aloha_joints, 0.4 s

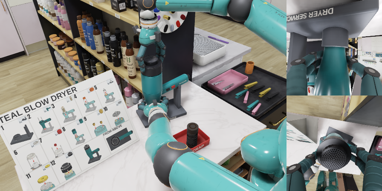R joints 103 64 -80 68 -78 95 -47, 567 -315 272, 1 0 -100, -28 -96 0, 75, tips 0 -48 146, 12 45 147, -12 44 147. L joints 91 -4 -102 43 -41 -9 52, 571 -313 84, 50 -80 -34, 85 53 1, 51, tips 0 34 145, 12 -32 147, -12 -36 147. Torso joints 477. Base. Camera 197 410 735, 40 -69 -60, -89 -45 -8
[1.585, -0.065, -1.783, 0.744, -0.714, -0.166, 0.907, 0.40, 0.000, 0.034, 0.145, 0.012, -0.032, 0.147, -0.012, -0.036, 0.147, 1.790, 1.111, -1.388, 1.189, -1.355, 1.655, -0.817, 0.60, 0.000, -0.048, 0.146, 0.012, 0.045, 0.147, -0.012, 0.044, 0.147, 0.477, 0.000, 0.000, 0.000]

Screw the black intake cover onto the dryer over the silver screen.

[1.593, -0.061, -1.795, 0.755, -0.698, -0.175, 0.906, 0.28, 0.000, 0.005, 0.136, 0.012, -0.011, 0.142, -0.012, -0.012, 0.141, 1.826, 1.117, -1.454, 1.192, -1.311, 1.626, 0.147, 0.48, 0.000, -0.018, 0.141, 0.012, 0.021, 0.144, -0.012, 0.019, 0.143, 0.477, 0.000, 0.000, 0.000]
